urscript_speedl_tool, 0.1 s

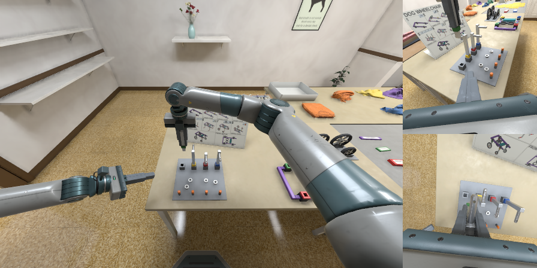R -88 488 458, 0 100 0, 100 0 0, 15. L -231 569 326, 72 50 48, 56 0 -83, 0. Base. Head 0 43. Camera 710, 0 68 73, 100 0 0

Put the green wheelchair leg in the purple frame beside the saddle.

speedl(in_tool([0.000, 0.260, -0.014, 0.00, 0.00, 0.00]), a=5) # right
rq_move(254) # right
speedl(in_tool([0.000, 0.000, 0.000, 0.00, 0.00, 0.00]), a=5) # left
rq_move(255) # left
set_base([0.000, 0.000, 0.00])
set_head([0.00, 0.00])
